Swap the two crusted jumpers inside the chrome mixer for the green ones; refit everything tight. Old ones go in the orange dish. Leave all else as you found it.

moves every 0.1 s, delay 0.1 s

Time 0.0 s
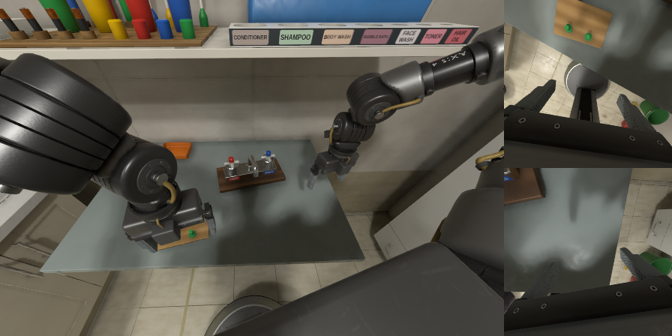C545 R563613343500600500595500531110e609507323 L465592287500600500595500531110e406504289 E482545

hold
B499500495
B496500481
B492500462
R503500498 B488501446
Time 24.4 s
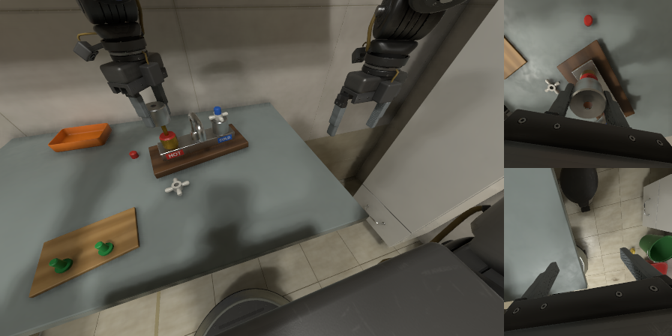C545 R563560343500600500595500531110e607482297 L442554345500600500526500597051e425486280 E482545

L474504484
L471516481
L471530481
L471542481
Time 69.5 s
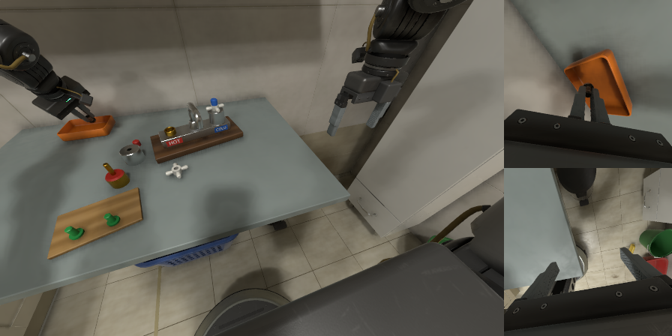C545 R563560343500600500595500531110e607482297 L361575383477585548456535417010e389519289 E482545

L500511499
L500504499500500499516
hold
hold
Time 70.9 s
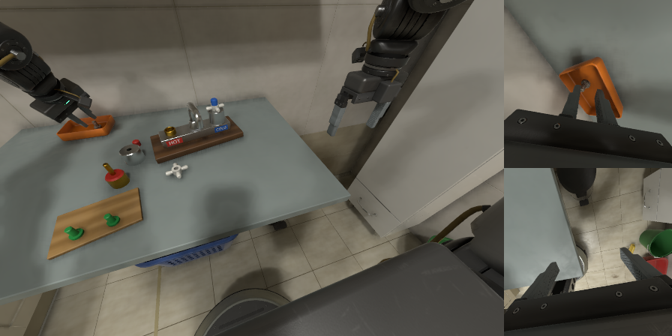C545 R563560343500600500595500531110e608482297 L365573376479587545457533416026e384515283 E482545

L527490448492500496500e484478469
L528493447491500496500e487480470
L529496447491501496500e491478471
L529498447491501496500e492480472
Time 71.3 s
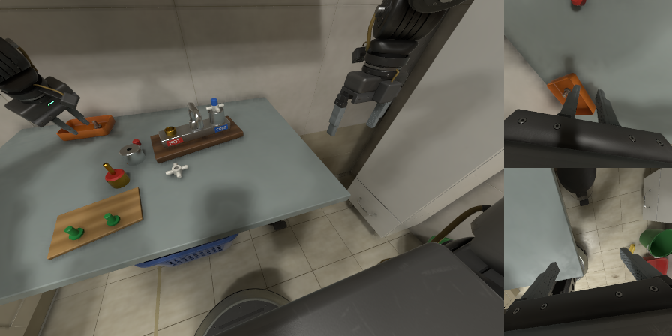C545 R563560343500600500595500531110e608482297 L375569356483592536458527413029e378506271 E482545

L528501447491500496500e495480472
L528503447491500496500e495484475
L528505447491500496500e496485475
L529506447491500496500e497486476
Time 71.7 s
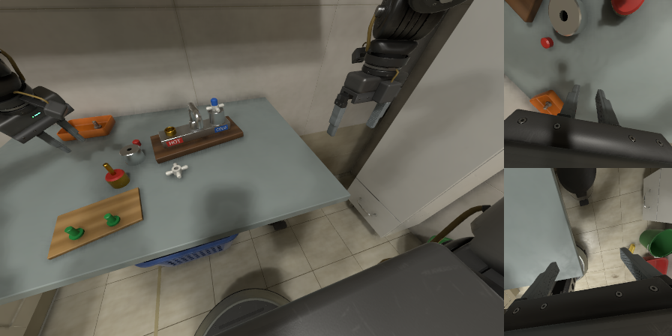C545 R563560343500600500595500531110e608482297 L387569335488596526459519411029e375498259 E482545

L529507447491500496500e496490478
L529507447491500496500e494494480
L528507447491500495500e493497482
L528508447491500495500
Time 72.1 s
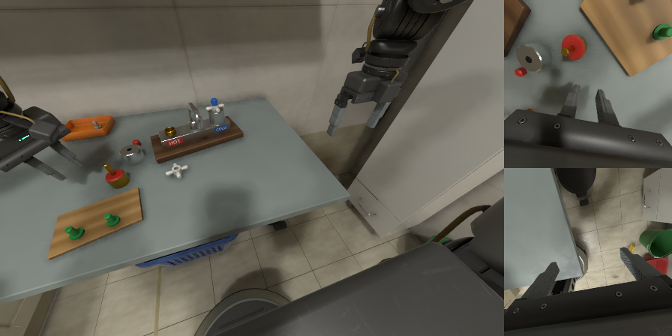C545 R563560343500600500595500531110e607482297 L398571314492599515459511409029e373494250 E482545

L528507448491500496500
L527507450491500496500
L521505461493500497500
L514504473495500498500e499498492
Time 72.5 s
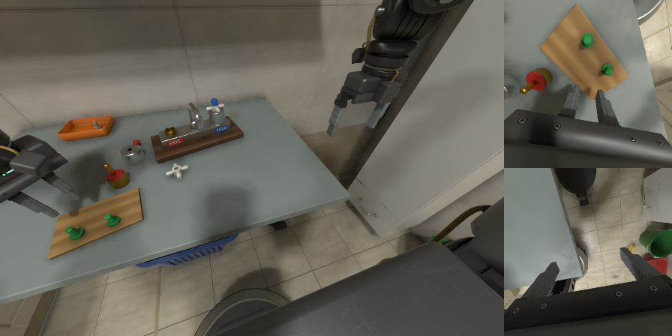C545 R563560343500600500595500531110e608482297 L409574294498600504460503408029e370494244 E482545

L507503486
hold
hold
hold
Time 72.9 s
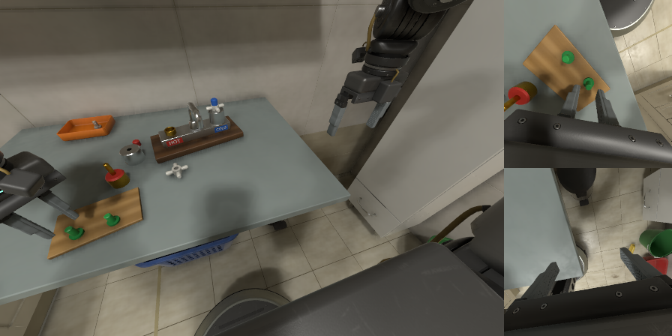C545 R563560343500600500595500531110e607482297 L413575286499600500460500408029e370493242 E482545

hold
L501504499
L502509499500500499500
L502513499
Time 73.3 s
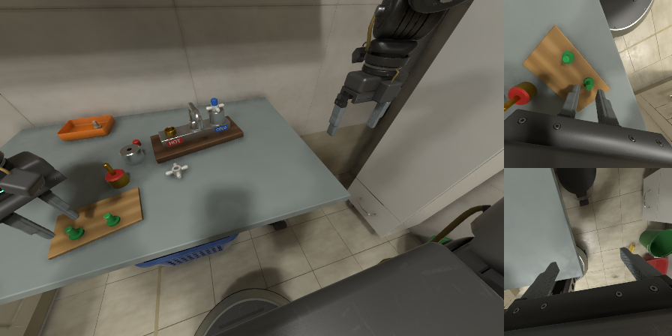C545 R563560343500600500595500531110e608482297 L413576286499600500460500408029e370493242 E482545

L502512499
L501508499
L501504499
hold
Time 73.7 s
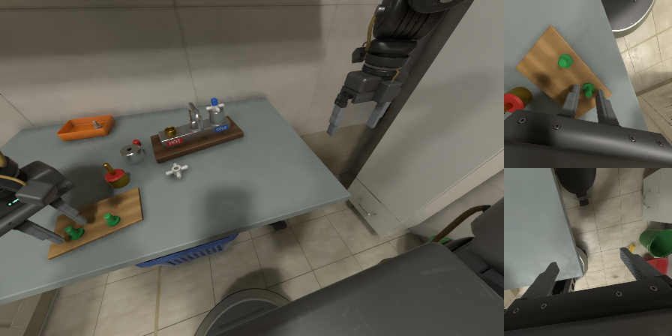C545 R563560343500600500595500531110e608482297 L414580286500600500460500408029e369496244 E482545

hold
L500500500500500500471
hold
hold
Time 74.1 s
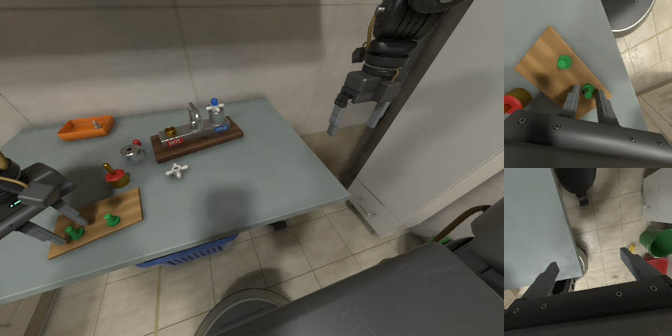C545 R563560343500600500595500531110e608482297 L414581286500600500460500408024e368496244 E482545

hold
hold
hold
L500488500
L500475500
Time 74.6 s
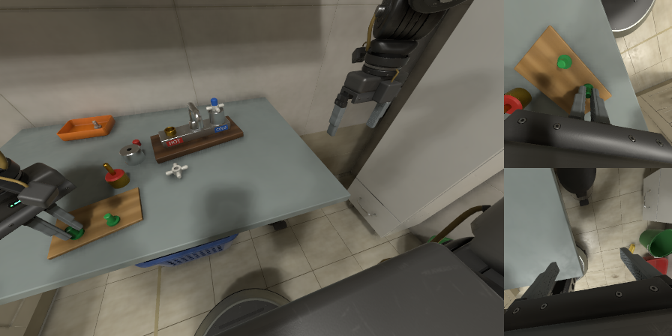C545 R563560343500600500595500531110e608482297 L414580286500600500460500408011e369495244 E482545

L500468500
L500471500e508485487
L500481500
hold
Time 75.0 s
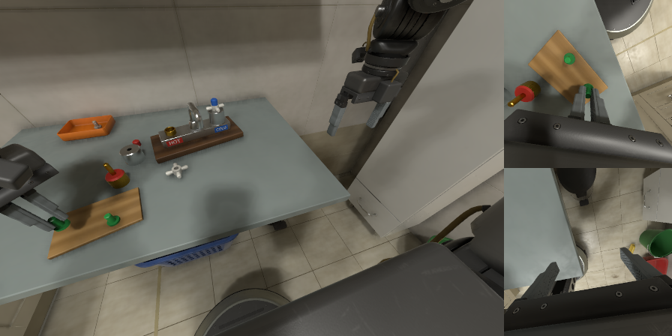C545 R563560343500600500595500531110e607482297 L414570286500600500460500408011e371491239 E482545

hold
hold
hold
B500500498
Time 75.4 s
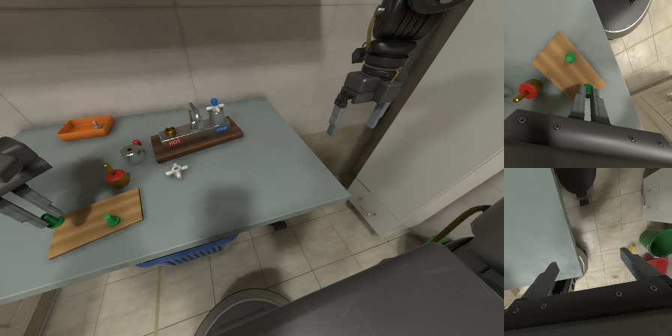C545 R563560343500600500595500531110e608482297 L414568286500600500460500408011e372490238 E482545

B501500489
B502500472
R501500500 L501500501 B503500454
B504500442
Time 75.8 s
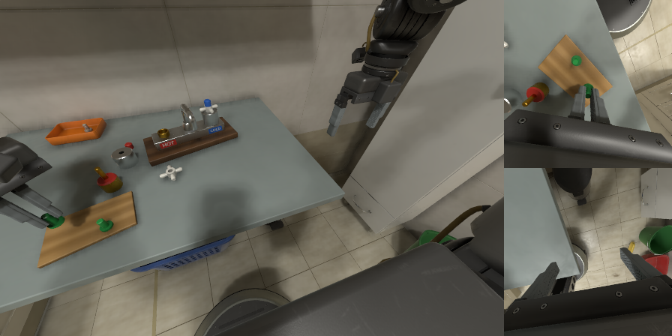C545 R563560343500600500595500531110e607482299 L414568286500600500460500408011e372490236 E482545

B504500437
R501500499 B504500440
L500500500 B503500452
B502500469
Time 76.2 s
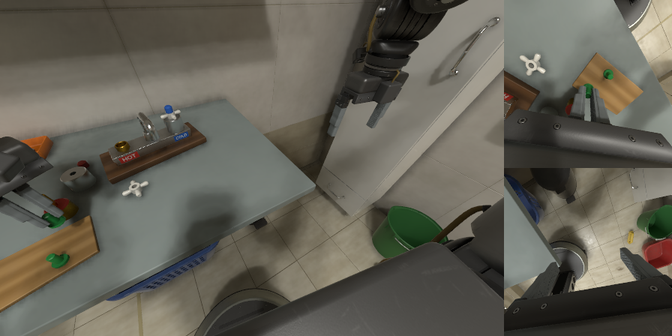C545 R564560343500600500595500531110e608482296 L414568286500600500460500408011e371490239 E482545

R499500500 L499500500
R498499501 L498500499
hold
hold
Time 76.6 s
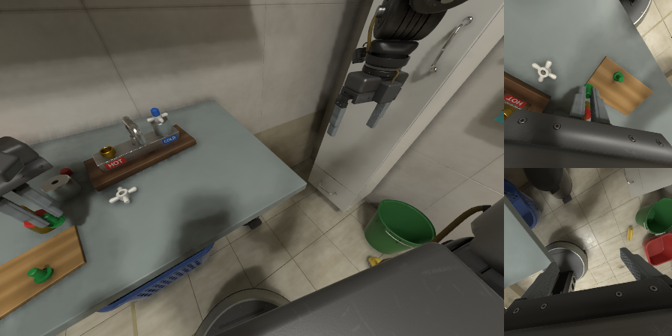C545 R563560343500600500595500531110e608482297 L414568286500600500460500408011e372490239 E482545

hold
hold
hold
L498499508
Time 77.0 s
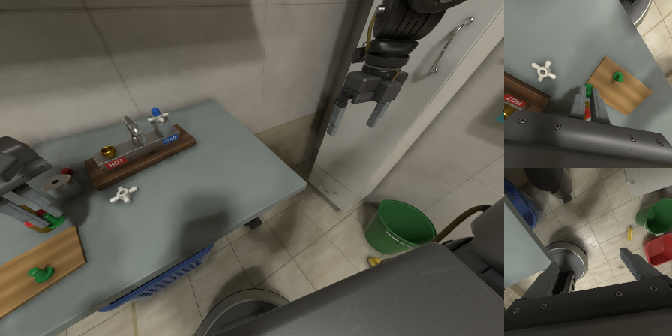C545 R563560343500600500595500531110e608482297 L414568286500600500460500408011e371490239 E482545

L497498518
L496497533
L494497544
L493496551e520497532
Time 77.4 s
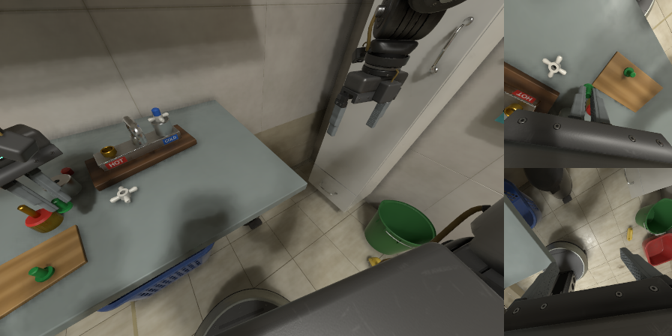C545 R563560343500600500595500531110e608482297 L413567295501600500460500408011e373490243 E482545

L492496552e523497533
L493496553e526498534
L493497553e527500535
L492498553
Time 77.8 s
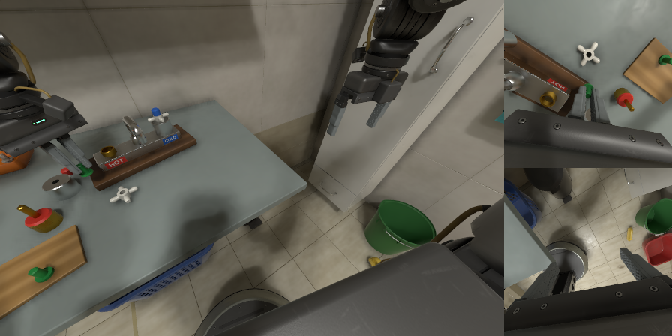C545 R563560343500600500595500531110e608482297 L410566316501600499460500408011e382489257 E482545

L492498550501500501500
L494499540
L497500527
L498500513
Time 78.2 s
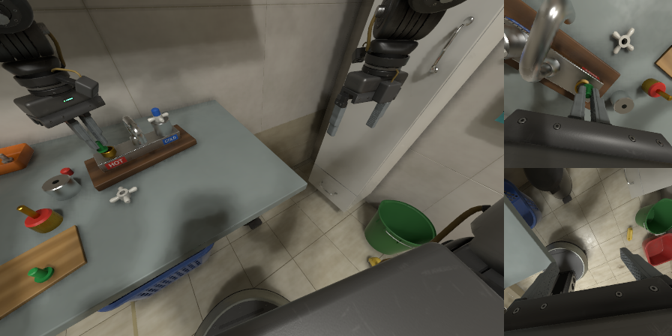C546 R563560343500600500595500531110e607482297 L407565334500600499460499408011e394491271 E482545

hold
hold
hold
hold
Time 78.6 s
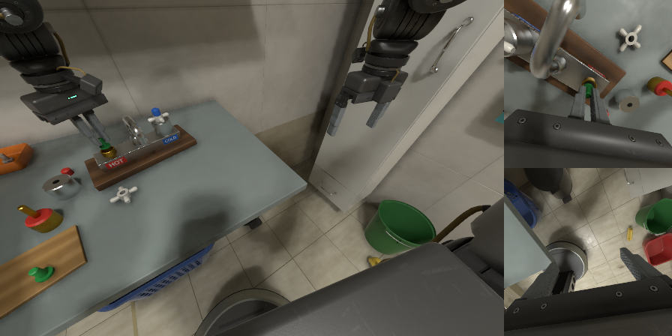C545 R563560343500600500595500531110e608482297 L406565336500600500460500408011e396492274 E482545

L499500499
L498500498
hold
hold
hold
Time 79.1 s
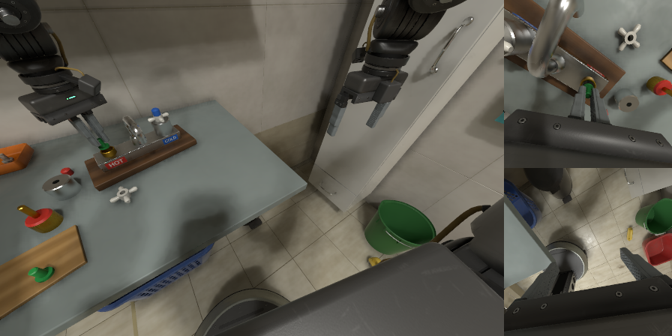C545 R563560343500600500595500531110e608482297 L406565336500600500460500408011e396492273 E482545

hold
L500501500
L500503500
L500504500
L500505500
L500505500
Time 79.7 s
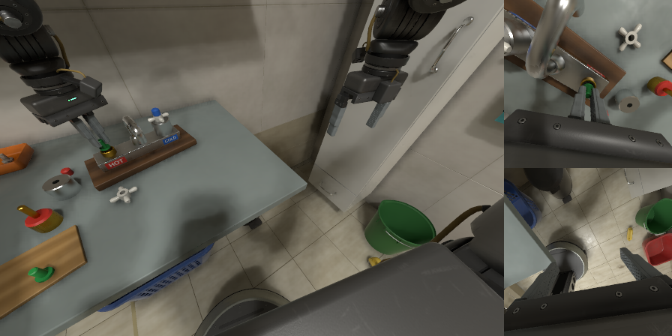C545 R563560343500600500595500531110e608482297 L406566336500600500460500408011e395492273 E482545

L500505499
L499506500
L499507500
L499506500
